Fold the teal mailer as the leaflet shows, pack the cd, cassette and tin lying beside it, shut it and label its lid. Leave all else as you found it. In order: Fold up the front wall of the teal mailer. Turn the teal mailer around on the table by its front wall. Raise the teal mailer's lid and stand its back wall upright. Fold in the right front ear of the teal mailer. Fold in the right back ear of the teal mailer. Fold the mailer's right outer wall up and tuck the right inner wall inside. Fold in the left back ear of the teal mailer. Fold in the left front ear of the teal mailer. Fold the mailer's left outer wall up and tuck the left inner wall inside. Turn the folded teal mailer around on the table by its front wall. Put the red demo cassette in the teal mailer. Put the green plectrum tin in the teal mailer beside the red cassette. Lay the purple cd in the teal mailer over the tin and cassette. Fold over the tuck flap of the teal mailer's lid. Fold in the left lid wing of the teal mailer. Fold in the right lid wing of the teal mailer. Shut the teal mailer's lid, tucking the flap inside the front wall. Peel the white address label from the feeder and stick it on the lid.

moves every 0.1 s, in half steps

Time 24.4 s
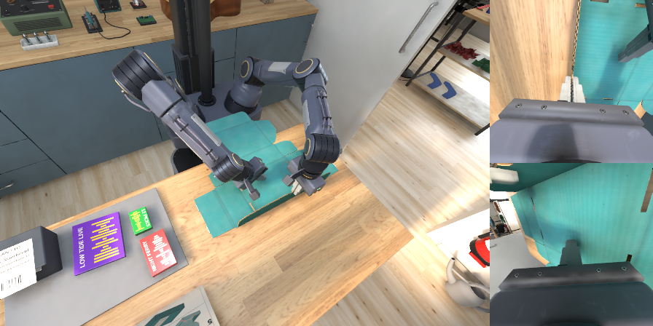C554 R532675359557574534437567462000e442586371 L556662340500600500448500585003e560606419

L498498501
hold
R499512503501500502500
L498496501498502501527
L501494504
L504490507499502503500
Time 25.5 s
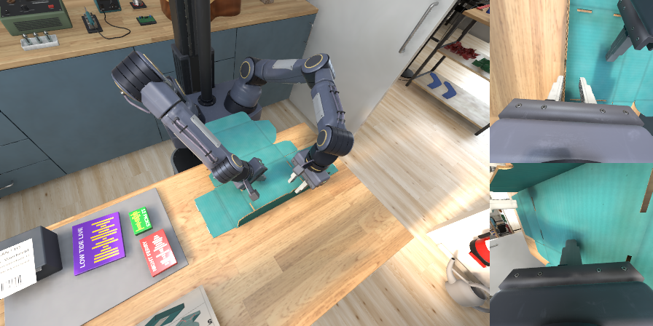C554 R532675359558574535437568462000e442586371 L554661345478597495449493586031e570605427

L477516553486496550500
L477532553487494546500
L483544547489494539500
L488550537490496530500
R499506503 L491556532494498521500
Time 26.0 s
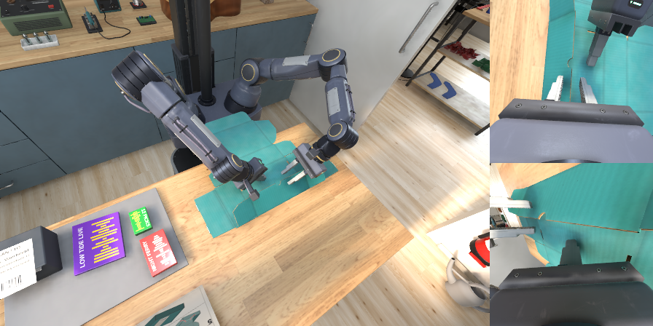C554 R532675359558574535437568462000e442586370 L550666355444580479449487585032e587609445

R495476504500500500500 L492554530504500511500
R486446509502502499540 L495548525
R463434509503502495540
R437444507504500492540
R414462506507500489540
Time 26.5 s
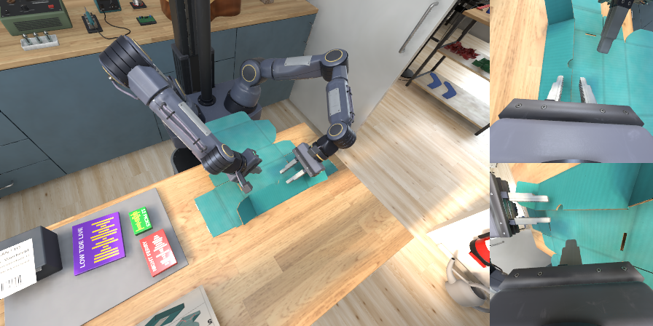C554 R524664361560571535439570463000e433581377 L549667356440576475449487585031e590611448

R404470507509500487540
R397474507509500487540
R399478506507498487529
R398480509509498487500
R402486514510500486500
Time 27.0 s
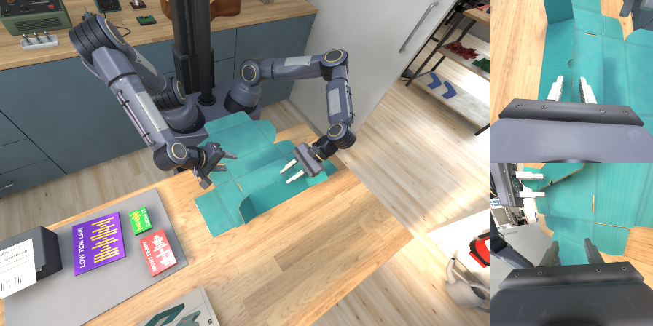C554 R497658363569561540448579469051e416576387 L549668356440576476449487585031e590612448

R409498524511500482500
R410510534514498477500
R415522543517498474500
R421530550517498474500
R432542552515500474500
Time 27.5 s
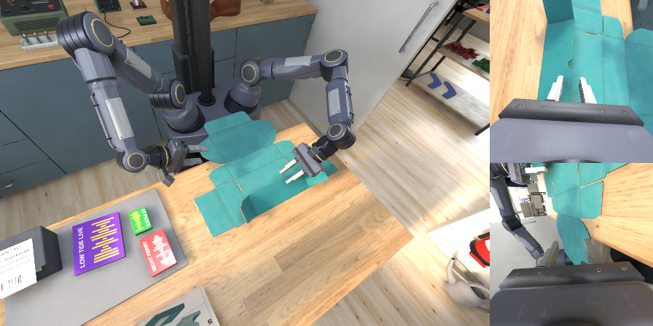C554 R475661371579540546466592480051e408577390 L549668357440576476449487585031e590612448

R443550553514500477500
R467560548510498486500
R486562542505498494500
R496546528501498497500
R498524515
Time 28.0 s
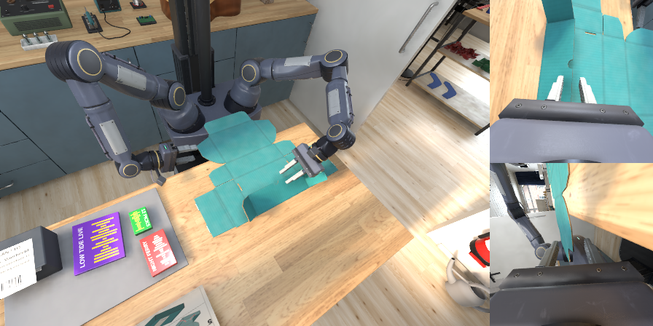C554 R466675382583526549478597487051e402588379 L549668357440576477449486585031e590612448

R500510506
hold
R501500502500500500500
hold
hold
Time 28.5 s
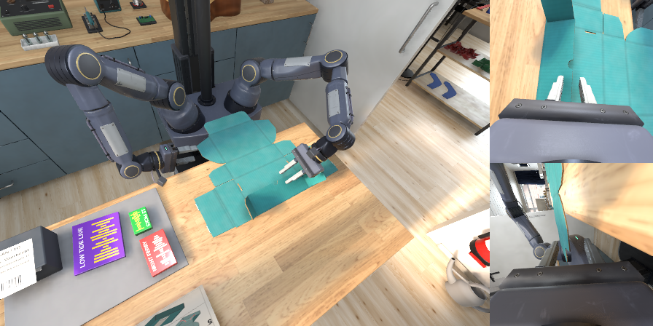C554 R466677383583526549478597487051e402589378 L549669357440576477449486585030e590612448

hold
R501498502
hold
hold
hold
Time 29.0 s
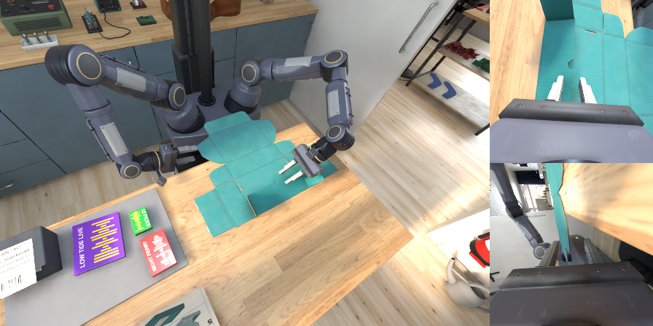C554 R466677383583526549478597487051e402589378 L549669357440577478450485585030e590612447

hold
hold
hold
hold
hold
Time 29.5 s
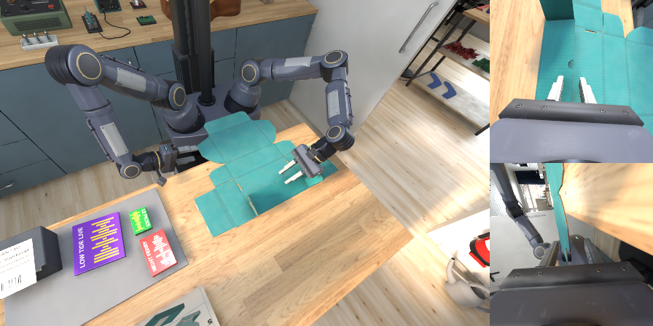C554 R466676383583526549478597487051e402589378 L548670357440577478450485585030e590612447

hold
hold
hold
hold
R539494524505498494500
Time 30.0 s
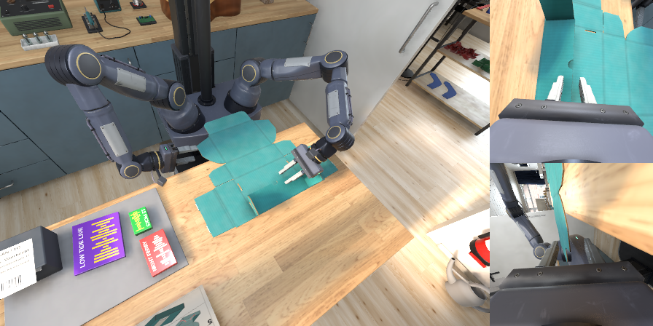C554 R466677383583526549478597487051e402589378 L548670357440577478450485585030e590612447

R576488543509496487500
R586480547514498483500
R575470540521500485494
R556454525529500491500
R538442507537502499500
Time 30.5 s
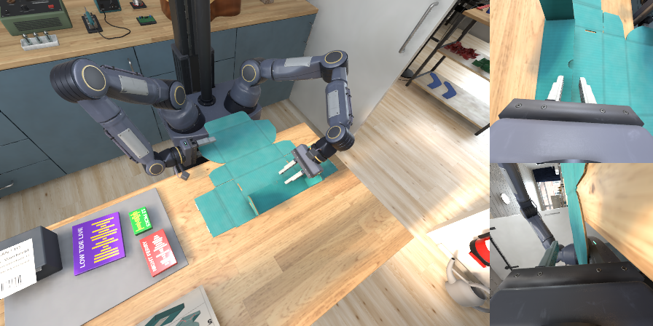C554 R485670392584508553489599502051e405594371 L548670357440577478450485585030e590612447

R524438490544504507500
R520436477550504512500
R519444467549504516500
R522456462550506518500
R526466454548508521500
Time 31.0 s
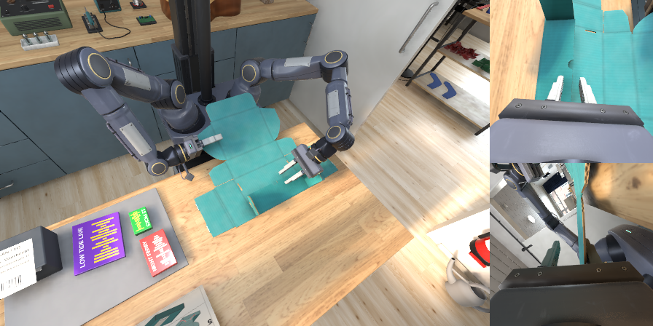C554 R490656386586496551479587544045e409589374 L548670357440577478450485585030e590612447

R528476449546510521500
R531486444543514524500
R533498444540516527500
R534508441539518532500
R533516444536518535500
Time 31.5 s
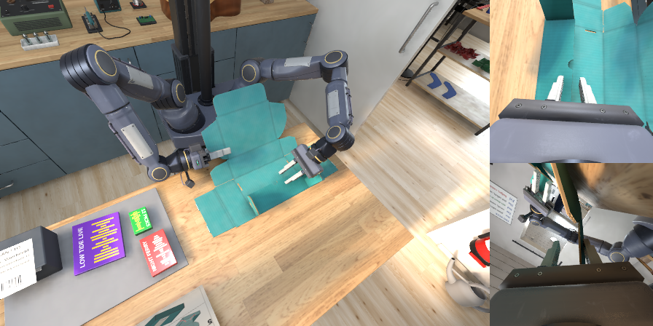C554 R498653372592499539468557576046e413587374 L549670357440577478450485585030e590612447

R530522449531516539500
R530526455526512542495
R527528465517504543500
R524526476511496543479
R518522484507490537500
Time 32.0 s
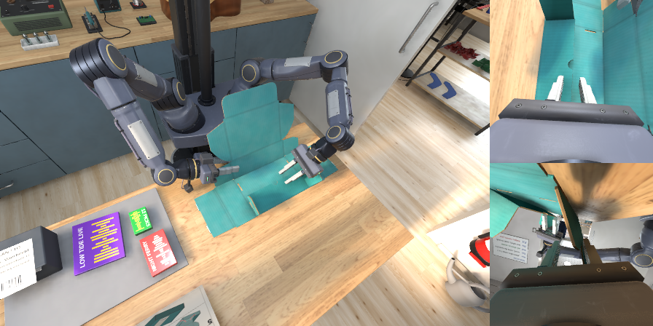C554 R505659361590525537457526587040e419584376 L549670357440577478450485585030e590612447

R514516490510486532461
R510512491515490527500
R510506491517494520500
R507504489517498516500
R508504491514500512500 L502516508
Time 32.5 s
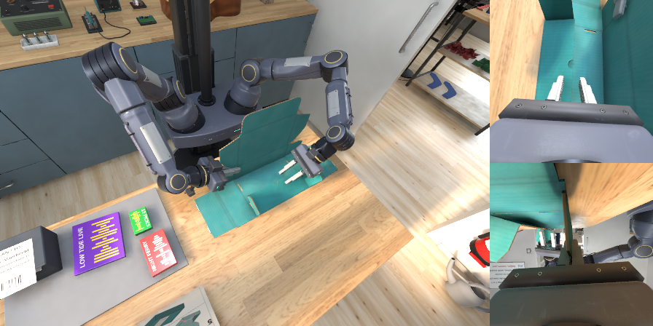C554 R508661358579537549447503584003e426585373 L549670357440577478449485585030e590612447

R505508496505502511500 L508488500507500487500e486486490
R502514499497500509500 L519458488507498475500e469464482
R499514503494500508500 L533434477508500470500
L544432474511502474500
L552442473512502477500
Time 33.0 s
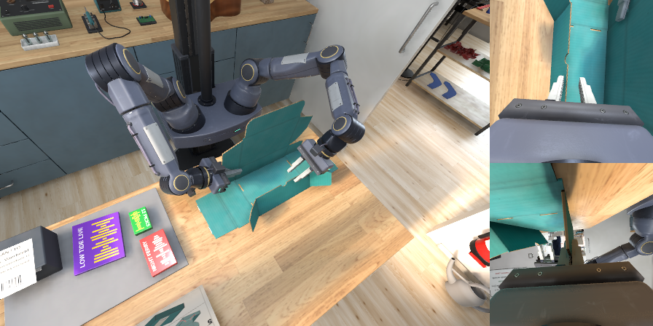C554 R508661357578539549447499585003e427585373 L555659353455587483447489584030e583605442

L556452477511502482500
L540470486507500489500
L521484494503500495500
hold
L502498499499500498500
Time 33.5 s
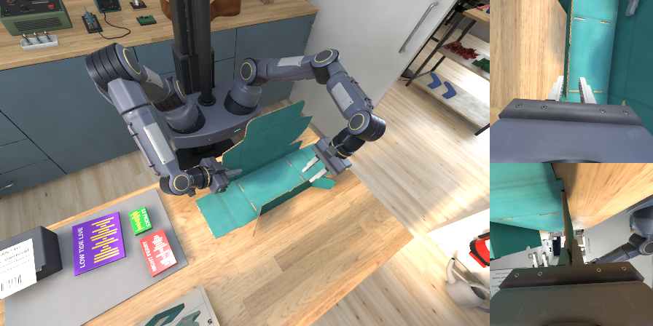C554 R508661357577539549447498585003e427584373 L564651350463592488447490584030e577605434

hold
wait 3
L499500503
hold
L498500501
hold
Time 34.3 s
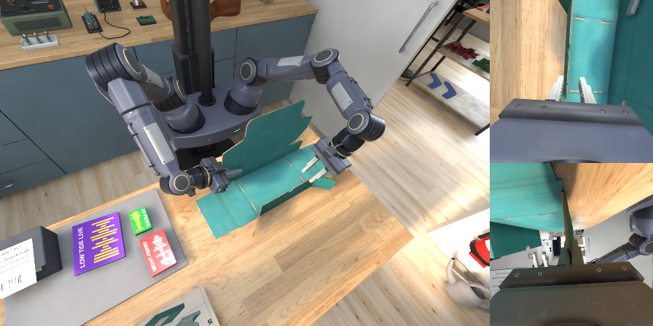C554 R508661357577539549447499585003e427584373 L564651349463592488447490584030e577605434

hold
L501500502
L523500493501500491470
L566500477501500477500
L591506470503502468500
L590516472503502468500
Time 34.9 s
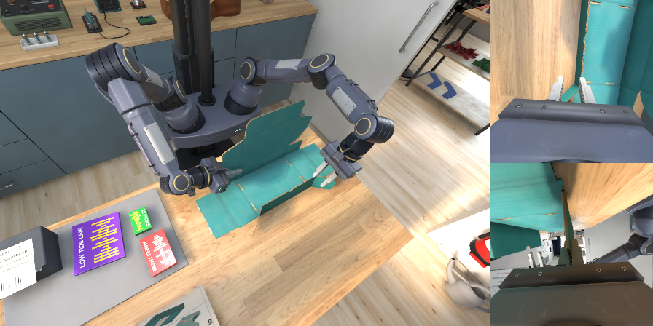C554 R508661357577540549447499585003e427584373 L575652345476596489446496584028e573607428

L571532480500500473500
L551552490500500481500
L532570501501500489500
L514582506
L513568527500498500500
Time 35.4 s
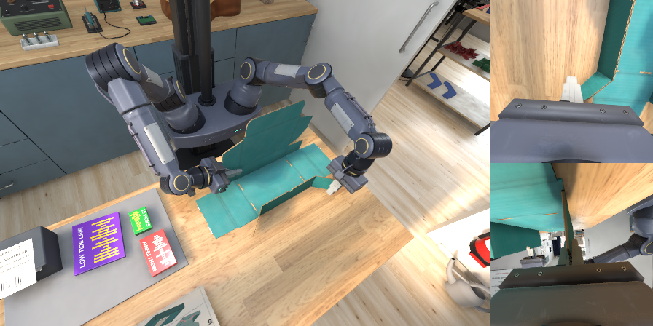C554 R508661357577540549447499585003e427584373 L587667343490599490447503585000e574613425

L517538562503494503500e550488560
L511512584506486506500
L495504592509478510500
L468504581509468514500
L447502567507460517500
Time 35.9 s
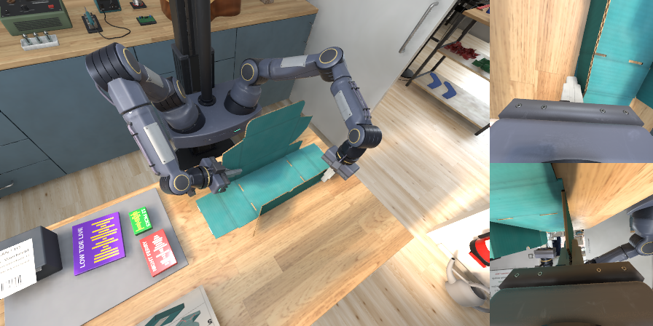C554 R508661357577540549447499585003e427584373 L587673362484599493434495575000e584605443

L431498542505454522500
L417494515503454524500
L416488486500454527500
L426484458499458530500
L442484434497462532500
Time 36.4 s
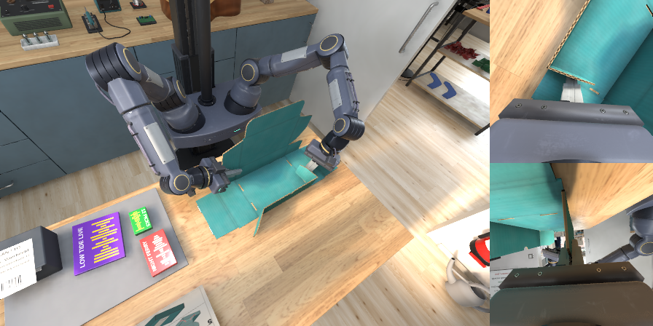C554 R508661357577540549447499585003e428584373 L568671363467593485413476542000e583600449

L461488416497466530500
L479492427496472522500
L493496463497486511500
L498494515496496508500
L502486562494498514500e533490572
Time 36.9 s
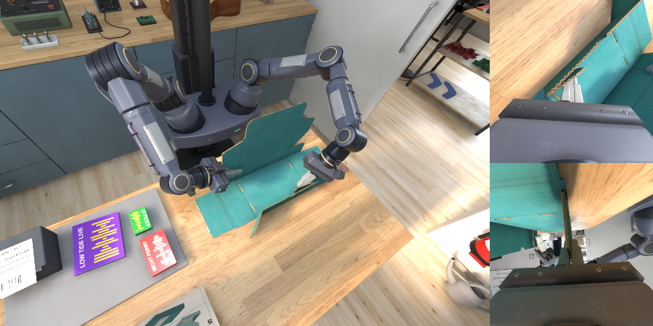C554 R509661357578540549447498585003e427584373 L562669351455586476412461526000e583605443

L507478592492494521500
L512478599491490524500
L519482597493486525500
L534488590499482525500
L547494586504478526500
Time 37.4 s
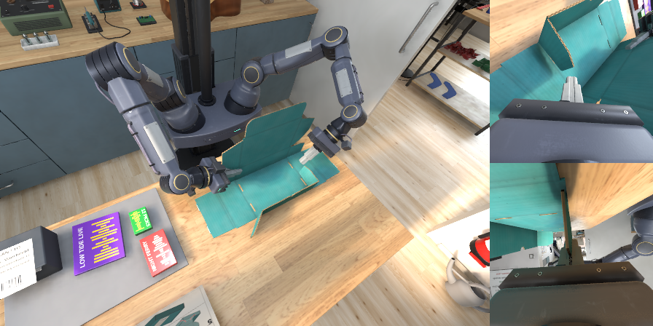C554 R509661357578540549447499585003e427584373 L567665375442574465419445519000e591601470

L555498582506478525500
L553500584510478524500
L541502586511482522500
L518502586512484519500
L493502580511486515500
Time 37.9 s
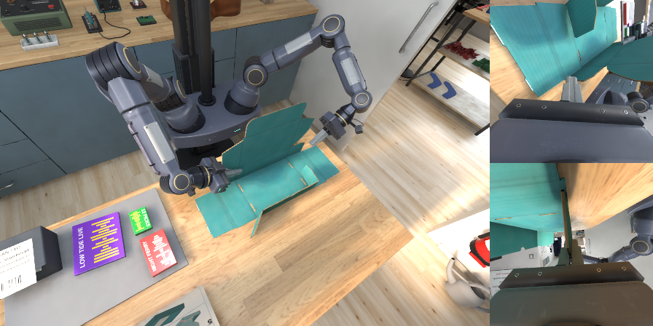C554 R509661357578540549447499585003e427584373 L578665397435564459430428499000e590599489

L466500559508490512500e474476546
L442502530507492508500e477478528
L429502501506496505500e485482505
L425502473503498503500
L450500455506496505500
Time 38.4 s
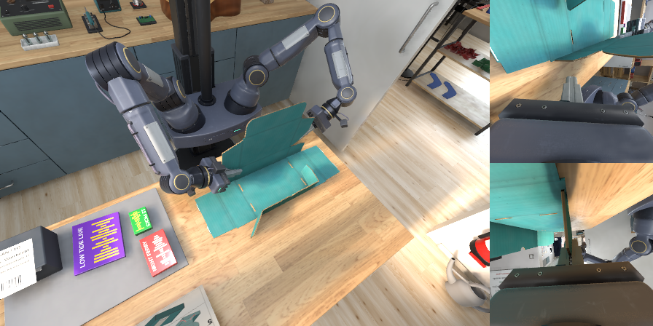C554 R509661357578540549447499585003e427584373 L564665402433561458436424491000e585593494

L500500439510492512500
L531498432511492515500
L528500427510496514500
R497512503 L500500427511500509500
L475498426511504509500
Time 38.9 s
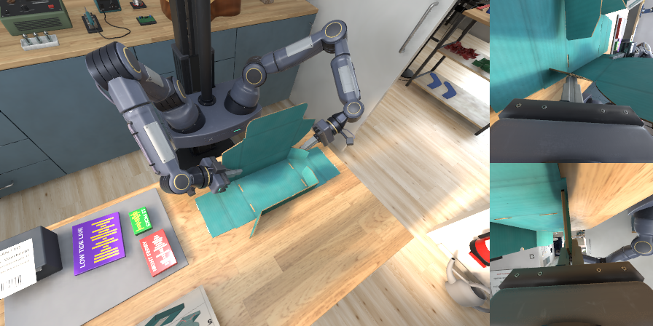C554 R509661357578540548448498585003e427584373 L566666385429558461445419481000e592602478

L451498442510506514500
R497512503499498503500 L431498459514508517500
L420500485519506521500
L412498506525504526500
L430498517522502523500
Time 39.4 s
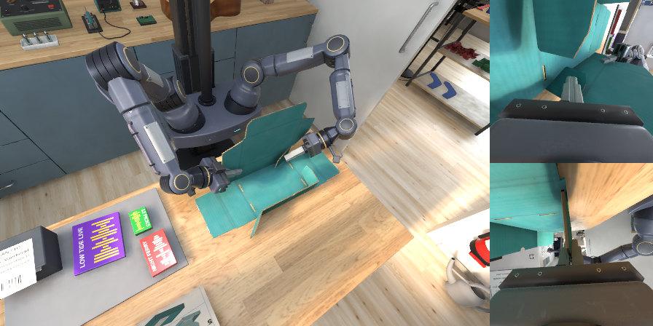C554 R509661357577540549447498585003e427584373 L549666376417550474458414470000e593607464

L466498513
L513498500498502494500
L558494491490504476500e494488500
R497512503 L587490492492504461500e486474502
L596488506498504454500
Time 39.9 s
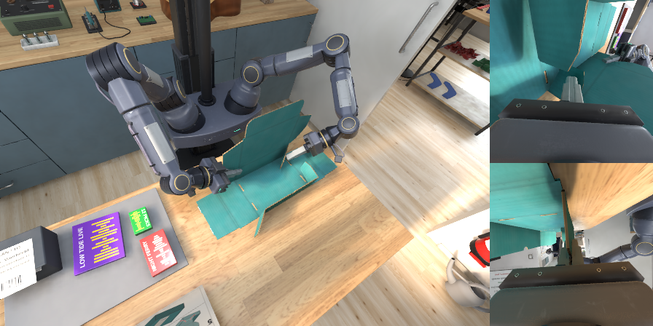C554 R509661357577540549447499585003e428584373 L555665376422558476449420470000e592604464

L591488522509502455500
L587486536517498455500
L577488545524496457500
L572490551528494456500
L566498551529494458500
